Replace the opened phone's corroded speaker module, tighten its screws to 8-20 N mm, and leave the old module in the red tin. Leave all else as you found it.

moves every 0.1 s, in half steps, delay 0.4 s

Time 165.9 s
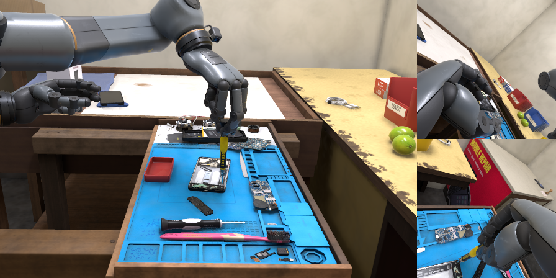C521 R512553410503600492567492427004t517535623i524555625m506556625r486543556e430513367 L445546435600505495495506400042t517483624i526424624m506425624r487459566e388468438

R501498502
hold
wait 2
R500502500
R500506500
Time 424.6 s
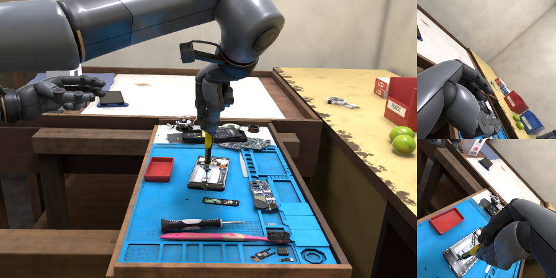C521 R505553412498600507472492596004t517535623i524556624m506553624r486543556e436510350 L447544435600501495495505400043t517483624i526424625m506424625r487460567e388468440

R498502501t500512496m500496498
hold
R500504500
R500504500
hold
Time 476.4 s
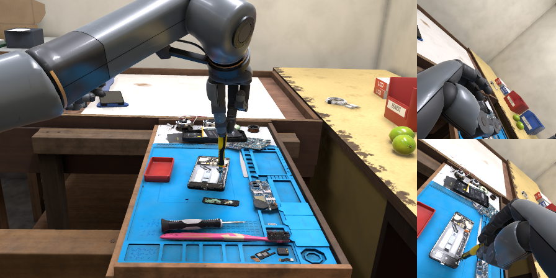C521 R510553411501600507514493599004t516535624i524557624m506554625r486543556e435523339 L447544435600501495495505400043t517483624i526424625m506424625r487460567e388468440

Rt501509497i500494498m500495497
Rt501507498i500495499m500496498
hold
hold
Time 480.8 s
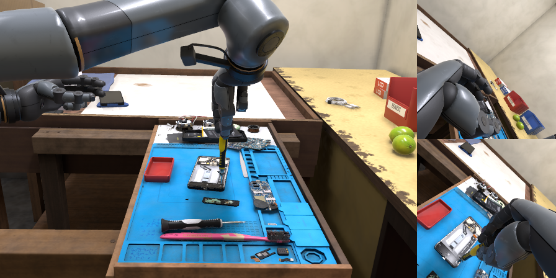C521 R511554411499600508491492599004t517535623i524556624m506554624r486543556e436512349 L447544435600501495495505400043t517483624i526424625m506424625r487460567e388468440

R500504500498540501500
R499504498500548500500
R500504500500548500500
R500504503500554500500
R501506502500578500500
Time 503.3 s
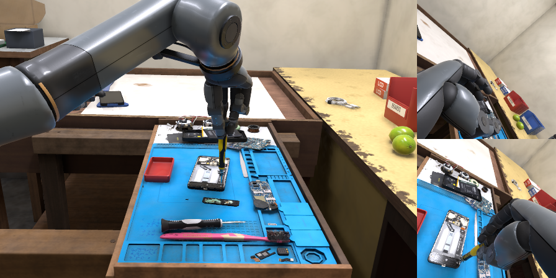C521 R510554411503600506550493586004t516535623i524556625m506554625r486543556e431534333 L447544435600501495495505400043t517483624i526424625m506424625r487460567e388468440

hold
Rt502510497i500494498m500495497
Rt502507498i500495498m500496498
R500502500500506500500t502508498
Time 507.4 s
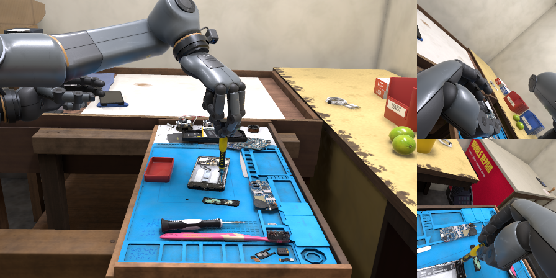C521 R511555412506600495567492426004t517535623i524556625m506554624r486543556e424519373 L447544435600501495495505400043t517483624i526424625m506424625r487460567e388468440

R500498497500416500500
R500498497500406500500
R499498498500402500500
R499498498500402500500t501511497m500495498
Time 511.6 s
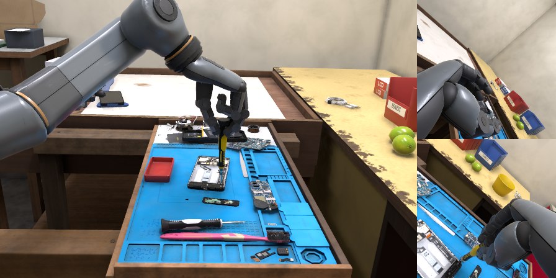C521 R510554412508600502599492513004t516535623i524556625m506554625r486543556e427540344 L447544435600501495495505400043t517483624i526424625m506424625r487460567e388468440

R493492488498454501500
R487486474498410501500
R484488467500388500500
R484492467502384499500
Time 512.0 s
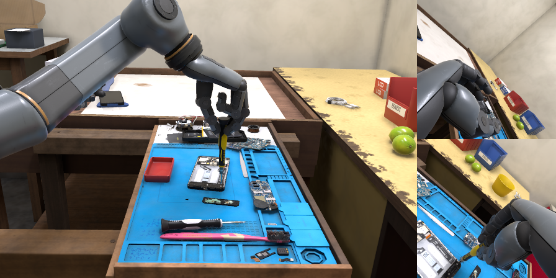C521 R510554412507600502598492516004t516535623i524556625m506554625r486543556e427540343 L447544435600501495495505400043t517483624i526424625m506424625r487460567e388468440

R484496470500384500500
R486498473501384502500
R487502474501388502500
R489506476503394500500
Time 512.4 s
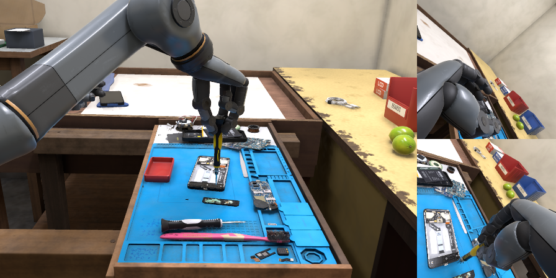C521 R507552406504600505563493578004t516535623i524556625m506554625r486543556e429539330 L447543435600501495495505400043t517483624i526424625m506424625r487460567e388468440

R490504485503428500500
R493500495501470502500
hold
hold
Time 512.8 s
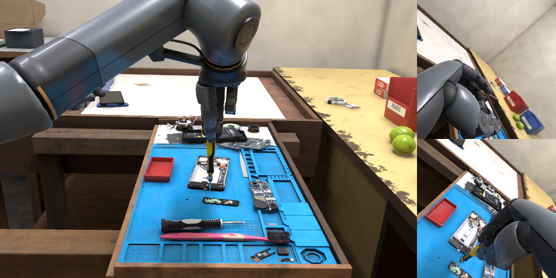C521 R504553400499600507486493599004t516535623i524556625m506554625r486543556e435525335 L447544435600501495495505400043t517483624i526424625m506424625r487460567e388468440

hold
hold
R498502501
R498504501
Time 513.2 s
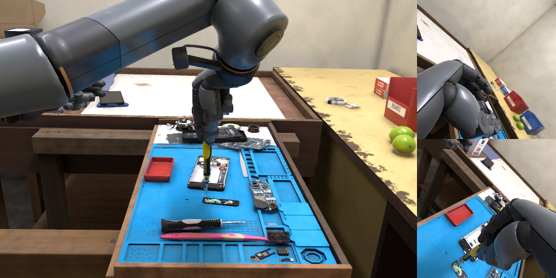C521 R503553399497600507473492596004t516535623i524556625m506554625r486543556e436521338 L447544435600501495495505400043t517483624i526424625m506424625r487460567e388468440

hold
R500504500
hold
hold
hold
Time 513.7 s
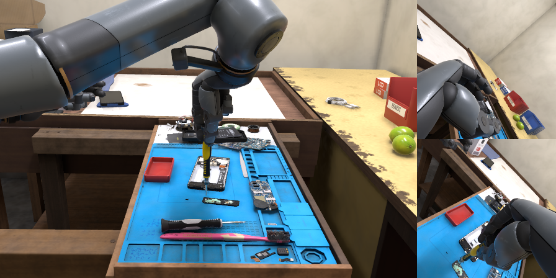C521 R503553400497600507473492596004t516535623i524556625m506554625r486543556e436522338 L447544435600501495495505400043t517483624i526424625m506424625r487460567e388468440

R497500500
R497502500
hold
R500502500
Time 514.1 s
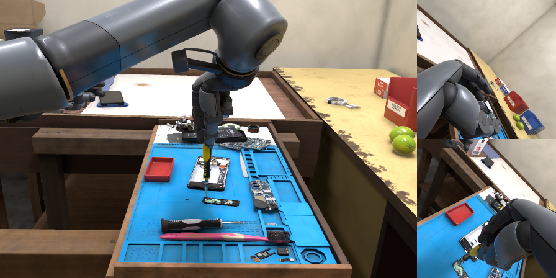C521 R503554400497600507473492596004t516535623i524556625m506554625r486543556e436522338 L447544435600501495495505400043t517483624i526424625m506424625r487460567e388468440

hold
hold
hold
R498498501
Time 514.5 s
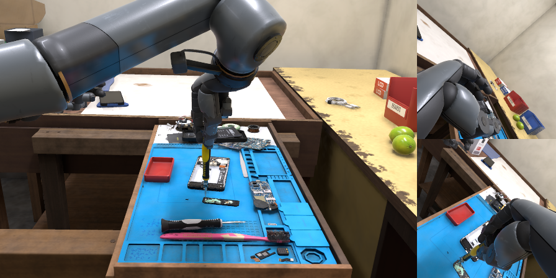C521 R503554400497600507473492596004t516535623i524556625m506554625r486543556e436522337 L447544435600501495495505400043t517483624i526424625m506424625r487460567e388468440

R497498500
hold
hold
R498498501
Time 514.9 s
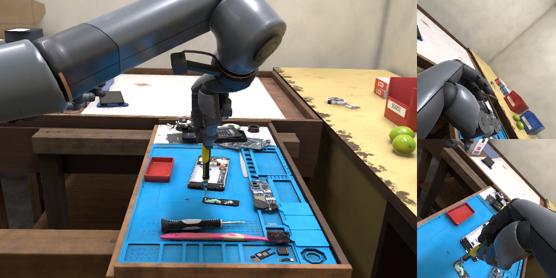C521 R503555400497600507473492596004t516535623i524556625m506554625r486543556e436522337 L447544435600501495495505400043t517483624i526424625m506424625r487460567e388468440

hold
hold
hold
hold
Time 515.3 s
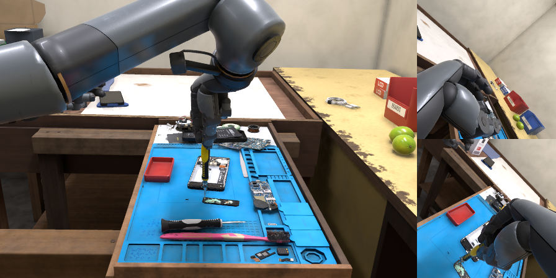C521 R503554400497600507473492596004t516535623i524556625m506554625r486543556e436523337 L447544435600501495495505400043t517483624i526424625m506424625r487460567e388468440

hold
R500496500
R500494500
R500490500
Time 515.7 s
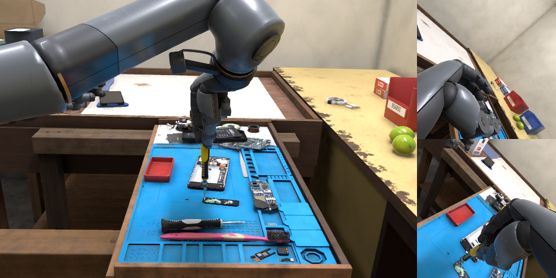C521 R503554400497600507473492596004t516535623i524556625m506554625r486543556e436523337 L447544435600501495495505400043t517483624i526424625m506424625r487460567e388468440

R497488502
R491488517
R483490534
R481492543
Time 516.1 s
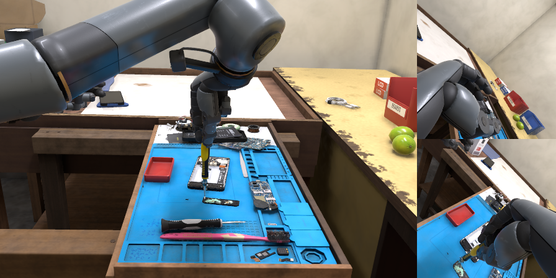C521 R503553400497600507473492596004t516535623i524556625m506554625r486543556e436522337 L447544435600501495495505400043t517483624i526424625m506424625r487460567e388468440

R479498545
R479504542
R480508539
R489504524
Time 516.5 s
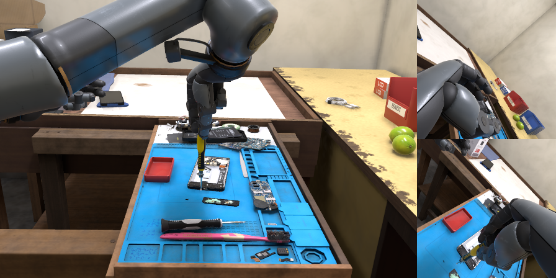C521 R500551406497600507473492596004t516535623i524556625m506554625r486543556e436523339 L447544435600501495495505400043t517483624i526424625m506424625r487460567e388468440

hold
hold
hold
hold
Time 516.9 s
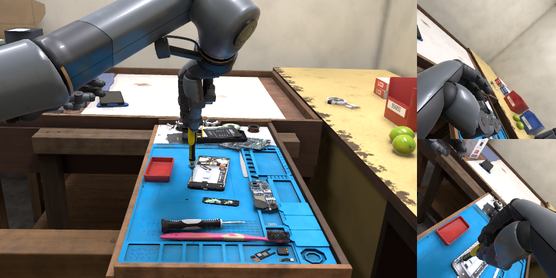C521 R496552413497600507473492596004t516535623i524556625m506554625r486543556e435524342 L447544435600501495495505400043t517483624i526424625m506424625r487460567e388468440

R499502498
R500506497
R502506499
R500504500
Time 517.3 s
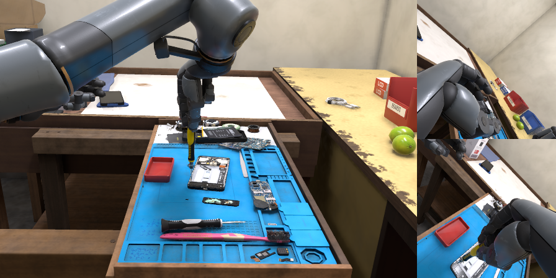C521 R496552413497600507473492596004t516535623i524556625m506554625r486543556e435524342 L447544435600501495495505400043t517483624i526424625m506424625r487460567e388468440

hold
hold
hold
hold
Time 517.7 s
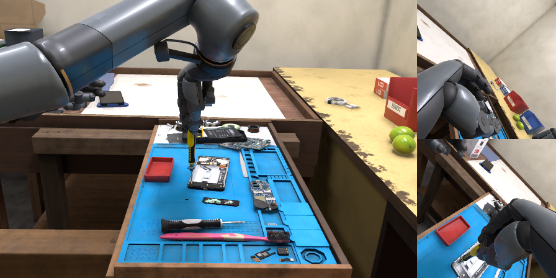C521 R496553413497600507473492596004t516535623i524556625m506554625r486543556e435525342 L447544435600501495495505400043t517483624i526424625m506424625r487460567e388468440

R502500499
hold
hold
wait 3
R498500501
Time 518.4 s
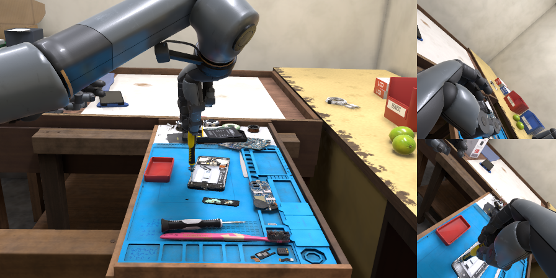C521 R497553413497600507473492596004t516535623i524556625m506554625r486543556e435525342 L447544435600501495495505400043t517483624i526424625m506424625r487460567e388468440

hold
hold
hold
R500502500
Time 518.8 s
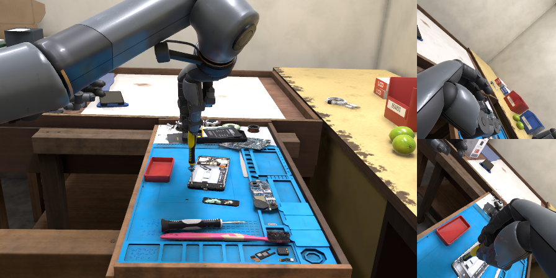C521 R497553413497600507473492596004t516535623i524556625m506554625r486543556e435525342 L447544435600501495495505400043t517483624i526424625m506424625r487460567e388468440

hold
R499502498
R499502498
hold
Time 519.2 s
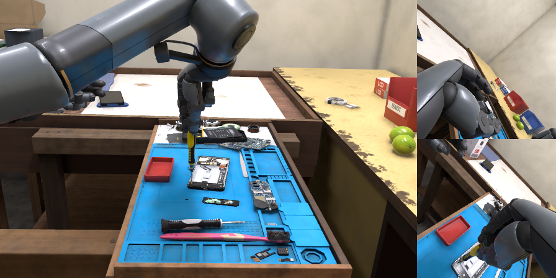C521 R496554413497600507473492596004t516535623i524556625m506554625r486543556e435525342 L447544435600501495495505400043t517483624i526424625m506424625r487460567e388468440

hold
R500504500
hold
R500504500
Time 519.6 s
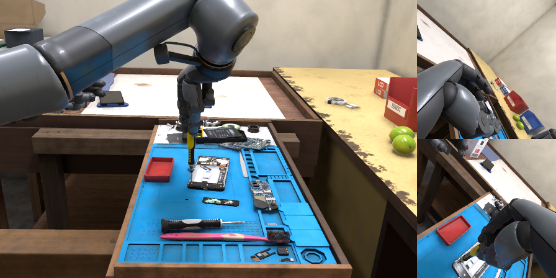C521 R496554413497600507473492596004t516535623i524556625m506554625r486543556e434525342 L447544435600501495495505400043t517483624i526424625m506424625r487460567e388468440

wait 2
R500506500498542501500
R498506501498582501500
R494504499500602500500
R496506501502608499500
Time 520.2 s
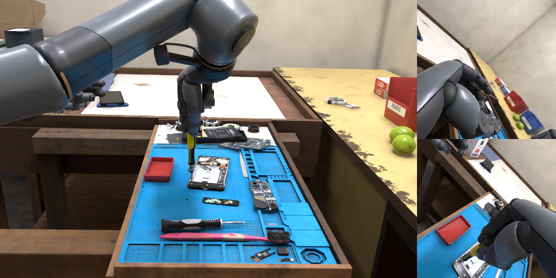C521 R496554413497600507473492596004t516535623i524556625m506554625r486543556e434525342 L447544435600501495495505400043t517483624i526424625m506424625r487460567e388468440

R497506505502610499500e464558487
R498506507500610500500
R499506506500612500500
R500504503500612500500
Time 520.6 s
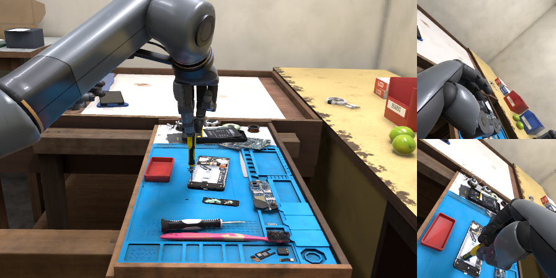C521 R496554413502600507540493591004t516535623i524556625m506554625r486543556e428540330 L447543435600501495495505400043t517483624i526424625m506424625r487460567e388468440

R500504503500612500500
R501504504500610500500
R502504503499610498500
R502504503499608498500
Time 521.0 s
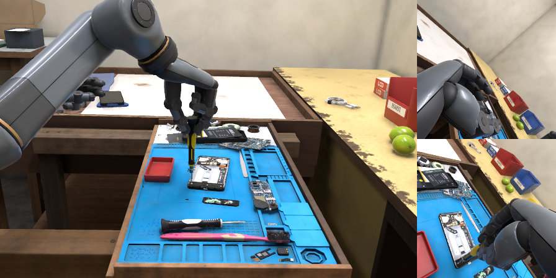C521 R496554414506600503594493533004t516535623i524556625m506554625r486543556e424546337 L447543435600501495495505400043t517483624i526424625m506424625r487460567e388468440

R500504503499574498500
R498504501497532500500
hold
hold
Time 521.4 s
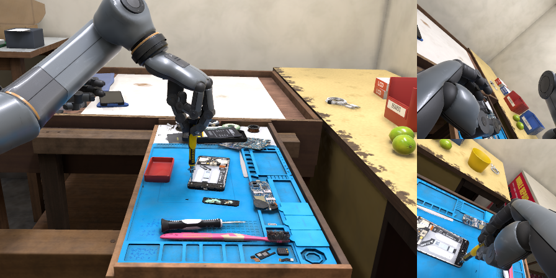C521 R497554414507600498589493456004t517535623i524556625m506554625r486543556e423541357 L447544435600501495495505400043t517483624i526424625m506424625r487460567e388468440

R500496500
R500490500500492500500
R499492498500452500500e509524447
R498498497501408502500e508544407
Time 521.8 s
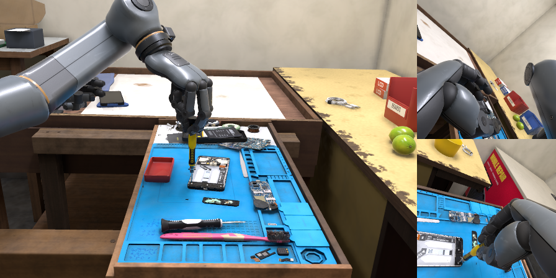C521 R497554414507600496582492444004t517535623i524556625m506554625r486543556e422538362 L447544435600501495495505400043t517483624i526424625m506424625r487460567e388468440

R495500494500386500500
R496498495500382500500
R496498498500382500500
R499498498502382499500e512492424
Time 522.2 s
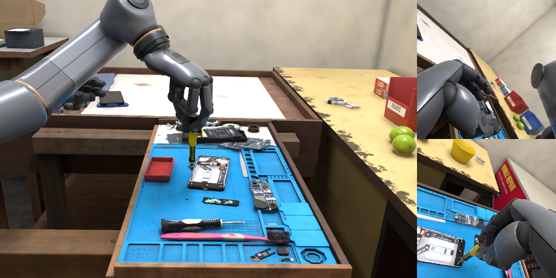C521 R497553414507600498596493475004t517535623i524556625m506554625r486543556e424543352 L447544435600501495495505400043t517483624i526424625m506424625r487460567e388468440

R500498497502380499500
R502498496500380500500
R503496498501382502500
R503496500503384500500
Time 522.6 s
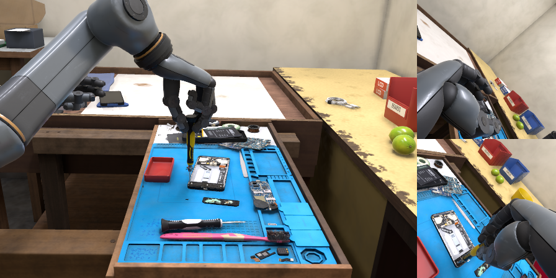C521 R496554414505600503582494557004t517535623i524556625m506554625r486543556e425546333 L447544435600501495495505400043t517483624i526424625m506424625r487460567e388468440

R502494503503402500500
R502496503503422500500
R501498502500432500500
R501498502500448500500
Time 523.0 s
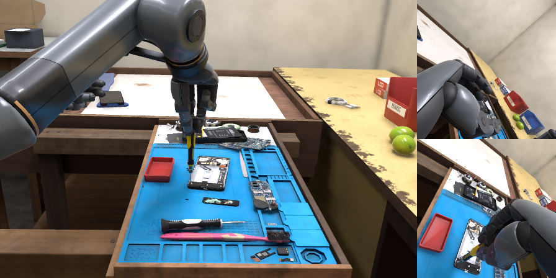C521 R496554413501600506509494599004t517535623i524556625m506554625r486543556e431534333 L447544435600501495495505400043t517483624i526424625m506424625r487460567e388468440

R500496503500474500500
R499500498
hold
L500500497
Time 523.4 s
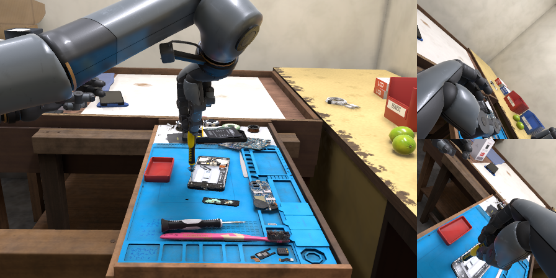C521 R496553414497600507460492591004t517535623i524556625m506554625r486543556e436518347 L447544435600501495495505400043t517483624i526424625m506424625r487460567e388468440

hold
L498500501
R500502500
R500504497
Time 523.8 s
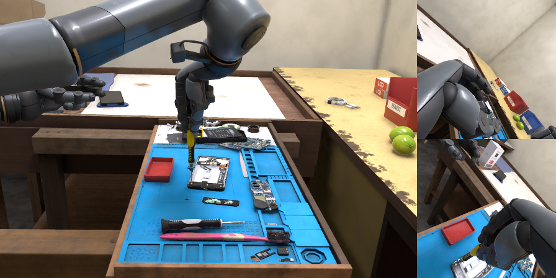C521 R496553413496600507457492590004t517535623i524556625m506554625r486543556e436517348 L447544435600501495495505400043t517483624i526424625m506424625r487460567e388468440

hold
hold
hold
hold
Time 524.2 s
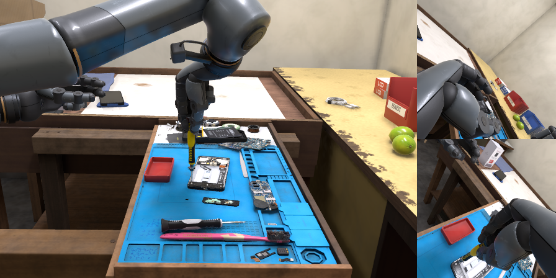C521 R496554413496600506457493590004t517535623i524556625m506554625r486543556e436517348 L447544435600501495495505400043t517483624i526424625m506424625r487460567e388468440

R500502500
R500504500
R500506500
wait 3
R500506500500528500500
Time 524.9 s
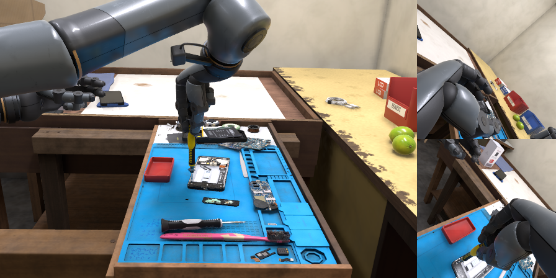C521 R497554413497600507457493590004t517535623i524556625m506554625r486543556e436518348 L447544435600501495495505400043t517483624i526424625m506424625r487460567e388468440

R498504501500556500500
R496504498501568502500
R497506500501582502500
R497506502500602500500e464578445 L501500502
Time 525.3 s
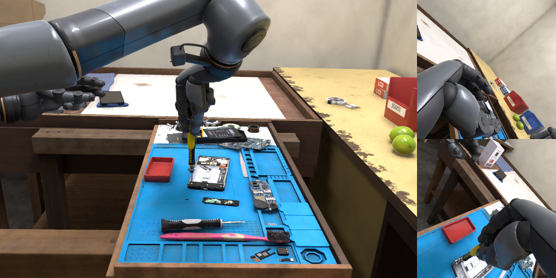C521 R497554414497600507464493593004t517535623i524556625m506554625r486543556e435521345 L447544435600501495495505400043t517483624i526424625m506424625r487460567e388468440

R498506504500616500500
R498506504503618500500
R498506504503618500500
R499506506502620499500
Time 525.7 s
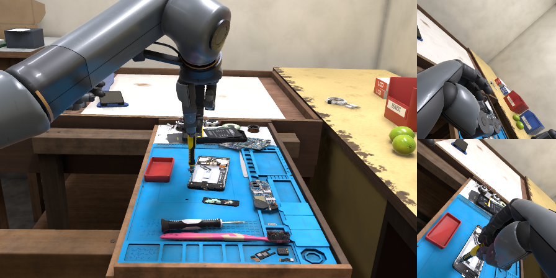C521 R496554413501600506524494597004t517535623i524556625m506554625r486543556e430537331 L447544435600501495495505400043t517483624i526424625m506424625r487460567e388468440

R501504504500620500500
R502504503500620500500t501510497i500492497
R504504502500618500500
R504504502500618500500
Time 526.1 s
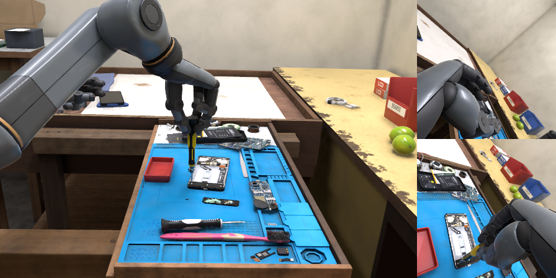C521 R497554414506600504590493544004t517535623i524556625m506554624r486543556e425545334 L447543435600501495495505400043t517483624i526424625m506424625r487460567e388468440

R501504502497590500500
R498504501497542500500
hold
R502504496500502500500
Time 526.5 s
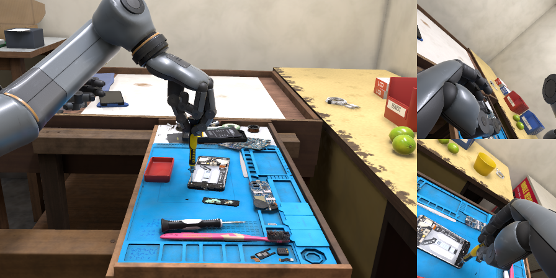C521 R497554414506600499591494460004t516535623i524556625m506554624r486543556e424541355 L447543435600501495495505400043t517483624i526424625m506424625r487460567e388468440

hold
R500504500
R500500500
R500494500
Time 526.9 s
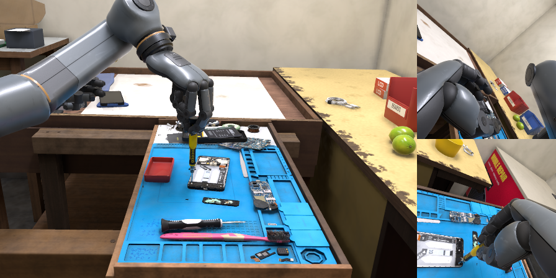C521 R497554414506600496582493444004t516535623i524556625m506554624r486543556e423537361 L447543435600501495495505400043t517483624i526424625m506424625r487460567e388468440

R499492498500470500500
R497494500500422500500e508538423
R496498495500392500500
R496498495500384500500
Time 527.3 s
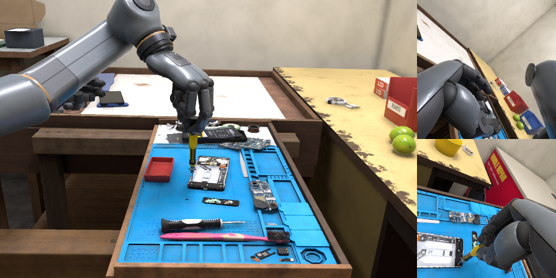C521 R497554414506600496582493444004t516535623i524556625m506554625r486543556e423537361 L447544435600501495495505400043t517483624i526424625m506424625r487460567e388468440

R496498498500382500500
R497500500502380499500e508500417
R499498498502382499500
R499498496500382500500
